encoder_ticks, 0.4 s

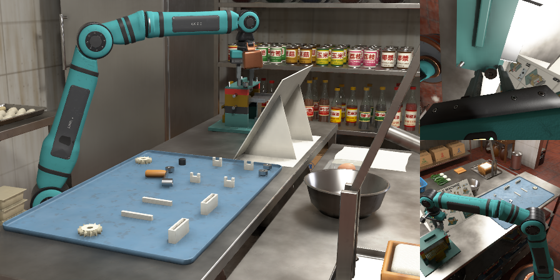R joints -42 13 76 0 91 98, 606 484 190, 0 0 -100, 83 56 0, 34. Base. Camera 1422 -1436 495, -43 87 -25, 89 45 0
1575,2197,2908,2049,3087,3161,34,0,0,2048

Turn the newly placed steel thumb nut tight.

1575,2197,2908,2048,3086,2468,34,0,0,2048
